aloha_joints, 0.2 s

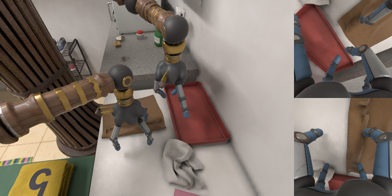R joints 45 65 -104 101 56 -86 -11, 645 -191 871, 6 -12 -99, 29 95 -10, 165, tips 0 -92 179, 92 0 178, 0 92 179, -92 0 179. L joints 16 65 -78 74 62 -93 95, 761 -1 964, 0 0 -100, -76 -64 0, 26, tips 0 23 179, 146 0 158, 0 -23 179, -146 0 158. Torso joints 451. Base. Camera 834 -444 1419, -26 62 -74, 94 33 -5
[0.280, 1.133, -1.370, 1.291, 1.089, -1.623, 1.652, 0.13, 0.000, 0.023, 0.179, 0.146, 0.000, 0.158, 0.000, -0.023, 0.179, -0.146, 0.000, 0.158, 0.778, 1.137, -1.819, 1.760, 0.973, -1.506, -0.196, 0.84, 0.000, -0.092, 0.179, 0.092, 0.000, 0.178, 0.000, 0.092, 0.179, -0.092, 0.000, 0.179, 0.451, 0.000, 0.000, 0.000]

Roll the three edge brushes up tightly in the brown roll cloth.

[0.280, 1.133, -1.370, 1.291, 1.089, -1.623, 1.652, 0.13, 0.000, 0.023, 0.179, 0.147, 0.000, 0.158, 0.000, -0.023, 0.179, -0.146, 0.000, 0.158, 0.786, 1.141, -1.815, 1.755, 0.978, -1.504, -0.209, 0.84, 0.000, -0.092, 0.178, 0.092, 0.000, 0.178, 0.000, 0.092, 0.179, -0.092, 0.000, 0.179, 0.451, 0.000, 0.000, 0.000]
